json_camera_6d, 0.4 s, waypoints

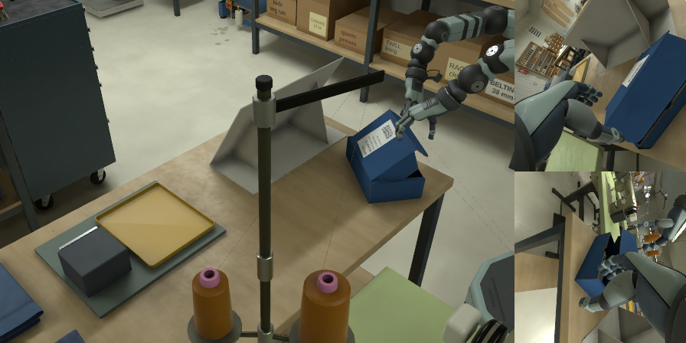R 452 -164 1659, -33 79 51, -3 53 -85, 58, tips 12 6 105, 18 77 105, 3 75 105, -10 76 102. L 413 -97 1422, -5 79 61, 100 7 -1, 71, tips 12 2 105, 18 -81 105, 3 -81 105, -11 -82 102. Base. Camera 1808, -1 -79 -61
{"right": {"position": [0.452, -0.164, 1.659], "rotation": [0.942, 0.297, 0.155, -0.028, 0.531, -0.847], "gripper": 0.058, "thumb": [0.012, 0.006, 0.105], "index": [0.018, 0.077, 0.105], "middle": [0.003, 0.075, 0.105], "ring": [-0.010, 0.076, 0.102]}, "left": {"position": [0.413, -0.097, 1.422], "rotation": [0.056, -0.604, 0.795, 0.997, 0.073, -0.014], "gripper": 0.071, "thumb": [0.012, 0.002, 0.105], "index": [0.018, -0.081, 0.105], "middle": [0.003, -0.081, 0.105], "ring": [-0.011, -0.082, 0.102]}, "base": [0.000, 0.000, 0.000]}

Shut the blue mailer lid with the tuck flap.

{"right": {"position": [0.433, -0.201, 1.676], "rotation": [0.981, 0.150, -0.122, -0.183, 0.516, -0.837], "gripper": 0.056, "thumb": [0.013, 0.007, 0.105], "index": [0.018, 0.074, 0.105], "middle": [0.003, 0.074, 0.105], "ring": [-0.010, 0.075, 0.102]}, "left": {"position": [0.409, -0.082, 1.462], "rotation": [-0.002, -0.602, 0.799, 0.998, 0.046, 0.037], "gripper": 0.071, "thumb": [0.012, 0.002, 0.105], "index": [0.018, -0.081, 0.105], "middle": [0.003, -0.081, 0.105], "ring": [-0.011, -0.081, 0.102]}, "base": [0.000, 0.000, 0.000]}
